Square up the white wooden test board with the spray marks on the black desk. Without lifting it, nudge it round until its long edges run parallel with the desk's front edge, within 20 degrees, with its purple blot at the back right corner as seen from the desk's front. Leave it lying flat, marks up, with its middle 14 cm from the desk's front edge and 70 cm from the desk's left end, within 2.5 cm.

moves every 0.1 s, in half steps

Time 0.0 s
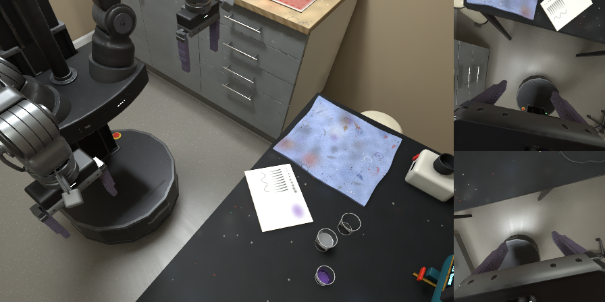C554 R434655318500600500439500421110e366570367 L487640430500600500439500421110e418561478

R499498502 L499498502
L506504491499498498500
L521514477497496495500
L536524460496492491500
L550532445495490488500
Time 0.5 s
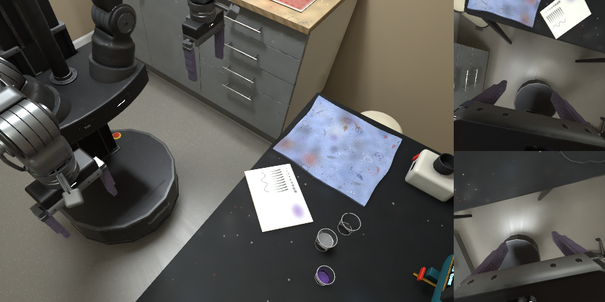C554 R434654318500600500439500421110e366570367 L493644423505600499443501418110e422562475

L557538435492488485500
L563542430490486483500
L563544430491486481500
L563546430491486479500
L563546430491486479500
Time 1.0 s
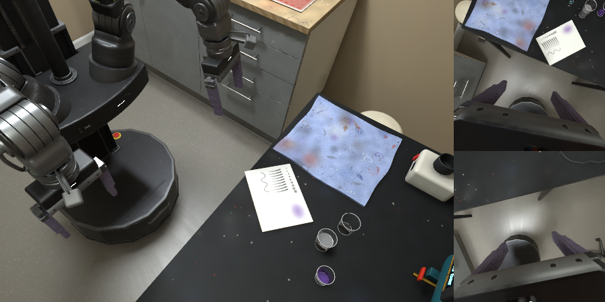C554 R434655318500600500439500421110e366570367 L510656404520598494454504411110e426567453

L562548432489486480500
L562550432489486478500
L562552434489484478500
L559556435489484478500
L559558437490484476500
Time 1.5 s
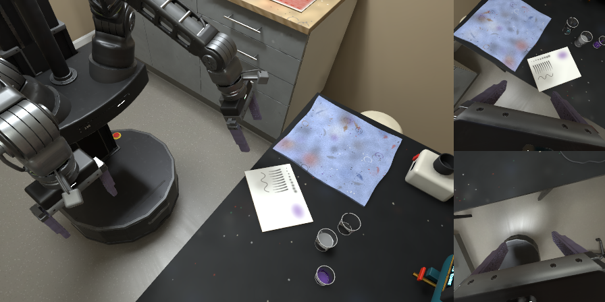C554 R434655318500600500439500421110e366570367 L527671385539592491469503405110e431579433

L558560439488484476500
L555562442488482476500
L549558449490484476500
L541552455491486479500
L532542467490488483500
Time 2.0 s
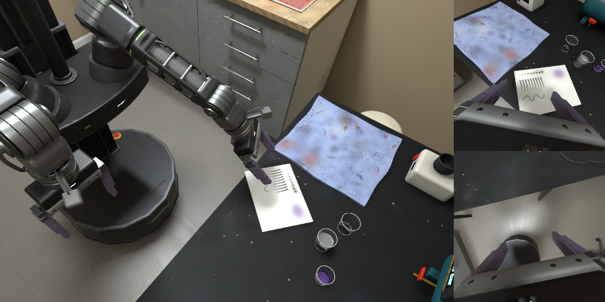C554 R434655318500600500439500421110e366570367 L539686372556583491483500401110e432598416

L523530477493492488500
L514516487496496491500
L505506495e495520488
hold
hold
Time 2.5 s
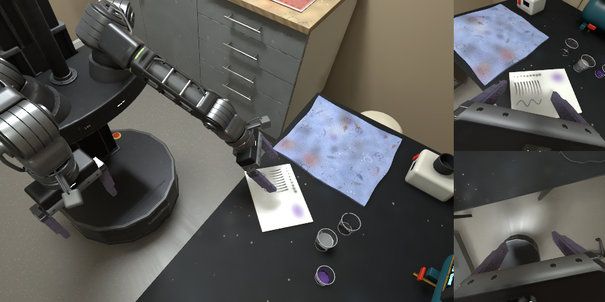C554 R434655318500600500439500421110e366570367 L543691368561578490487498401110e432606412

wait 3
L499496504
hold
hold
L499502502
L501516502e498516493
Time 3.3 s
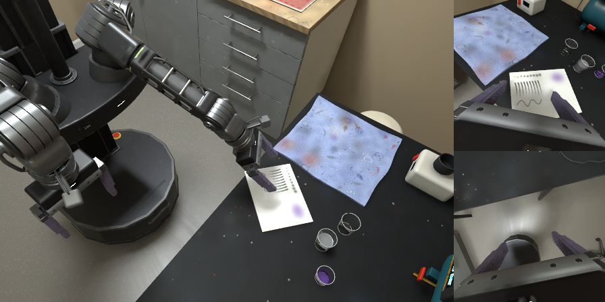C554 R434655318500600500439500421110e366570367 L542691368561578490487498401110e431605412

L501530502e496532484
L501536502e495540482
L499534502e494538484
L499526504e495528488
L499516504e498518493
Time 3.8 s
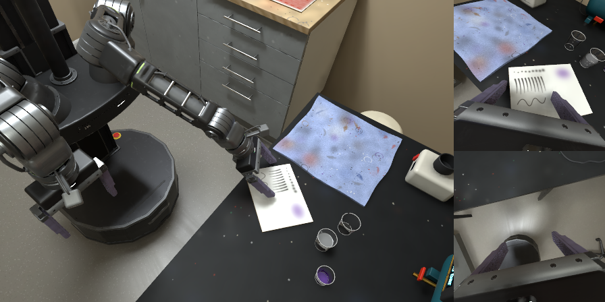C554 R434654318500600500439500421110e366570367 L543700368561579490487498401110e430614408

L499508504
L499506504500498500500
hold
hold
R520504512499498498500 L496492505503502505500
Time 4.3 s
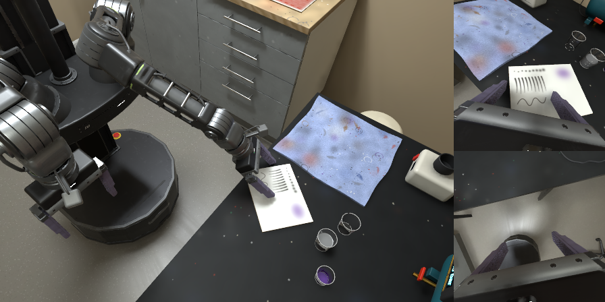C554 R434655318500600500439500421110e366570367 L543700368562578490487497401110e429614408

R544508522497496495500 L493476511504504507500
R565512534496494491500 L489454518504508507500
R580516542495492488500 L481436524506510510500
R589520545494490486500 L473426536505510514500
R593522546494490486500 L471424546504510516500
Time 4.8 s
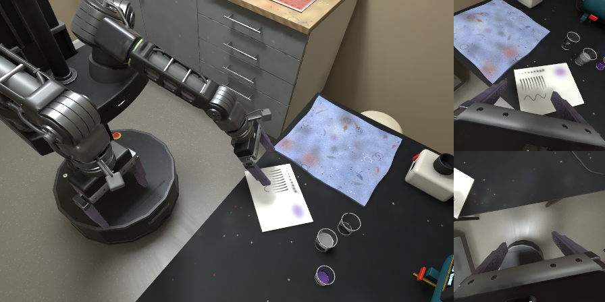C554 R450658325507600497444502417110e373571367 L539690372555583489481499402110e429601414

R595522549494490486500 L468428558506512516500
R597524547494490484500 L466432565506512514500
R597526547492488483500 L464436571506510514500
R595526547492488483500 L463442573506510514500
R595526547492488483500 L464448577505508514500
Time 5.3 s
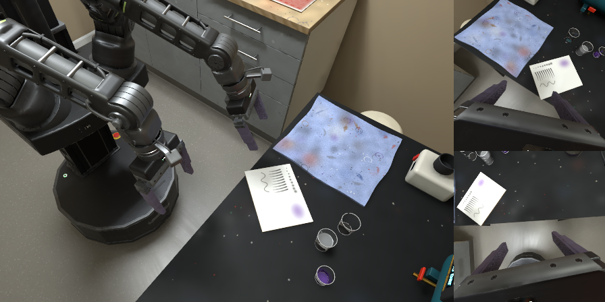C554 R479666339522597492454503411110e387575369 L530670391541590487469501405110e426582428

R595526547493488481500 L463452581505508512500
R594528544493488481500 L463454583505508512500
R594528544493488481500 L462458585505508512500
R596530545491486481500 L464462586505508512500
R594532544491486479500 L464464586504508509500
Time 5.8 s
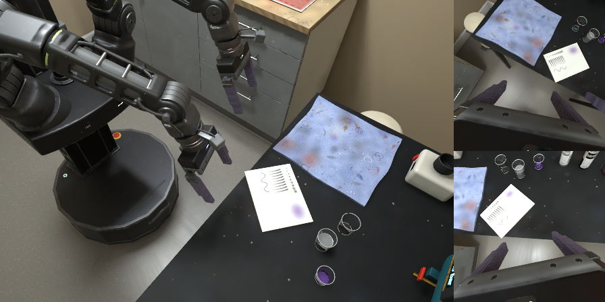C554 R505675351537592489465503406110e401583373 L520658413531594488462500408110e421570445

R594534544491486479500 L468468580504506509500
R592534544492484477500 L470474573504504509500
R592536544490484476500 L475478560504504507500
R588536541490484476500 L480484544
R579536538491486479500 L489490524503502503500
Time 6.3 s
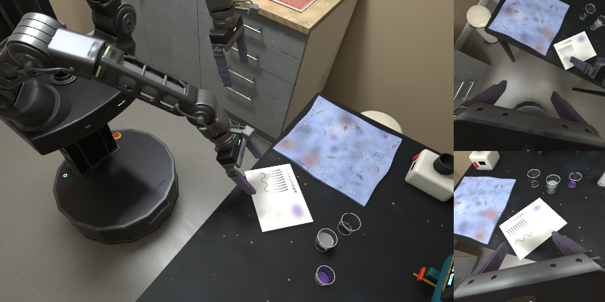C554 R531685363556582489479501402110e415595379 L513651431524596488457499410110e417564458

R564532530493488479500 L496496507
R548524521494490484500
R533516515495492488500
R517506507
R504500501499498496500
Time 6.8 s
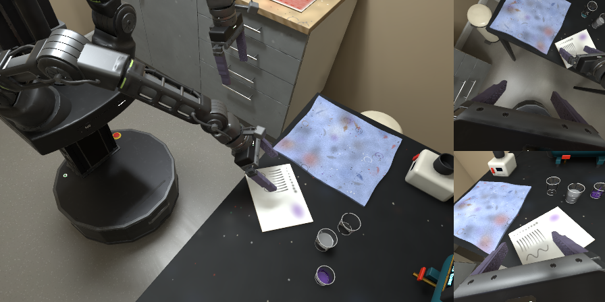C554 R543692369566575490487498401110e422604382 L513651432523597489457500410110e417564458

hold
hold
L498498501
hold
R496496499
hold
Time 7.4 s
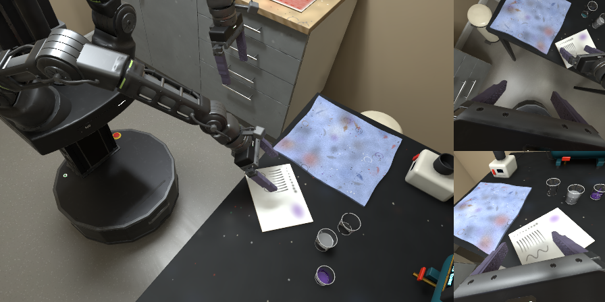C554 R543691368566574490488498401110e422604382 L513651432523597489457500410110e417564458

R496496499
hold
hold
hold
R498516499
R497532497
